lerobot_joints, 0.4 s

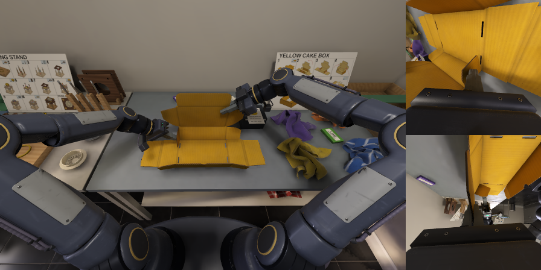R joints 29 29 44 87 12 60 -93, 513 -83 191, 11 78 -61, -98 -1 -19, 2. L joints 21 22 20 109 21 39 -21, 476 130 65, 24 -63 -74, 9 78 -62, 0. Torso joints 382. Base. Head 0 50. Camera 49 0 592, 64 0 -77, 0 -100 0
{"right_j1.pos": 28.8, "right_j2.pos": 29.2, "right_j3.pos": 44.3, "right_j4.pos": 86.5, "right_j5.pos": 11.9, "right_j6.pos": 59.8, "right_j7.pos": -92.7, "right_grip.pos": 2, "left_j1.pos": 20.9, "left_j2.pos": 22.2, "left_j3.pos": 19.9, "left_j4.pos": 108.6, "left_j5.pos": 20.8, "left_j6.pos": 38.8, "left_j7.pos": -21.4, "left_grip.pos": 0, "t1.pos": 382.3, "forward.pos": 0.0, "left.pos": 0.0, "turn_left.pos": 0.0, "pan.pos": -0.1, "tilt.pos": 50.0}

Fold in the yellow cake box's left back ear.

{"right_j1.pos": 29.1, "right_j2.pos": 29.0, "right_j3.pos": 44.4, "right_j4.pos": 87.1, "right_j5.pos": 12.1, "right_j6.pos": 58.9, "right_j7.pos": -93.0, "right_grip.pos": 0, "left_j1.pos": 0.3, "left_j2.pos": 22.2, "left_j3.pos": 11.2, "left_j4.pos": 111.5, "left_j5.pos": 4.3, "left_j6.pos": 25.3, "left_j7.pos": -3.7, "left_grip.pos": 0, "t1.pos": 382.2, "forward.pos": 0.0, "left.pos": 0.0, "turn_left.pos": 0.0, "pan.pos": -0.1, "tilt.pos": 50.0}
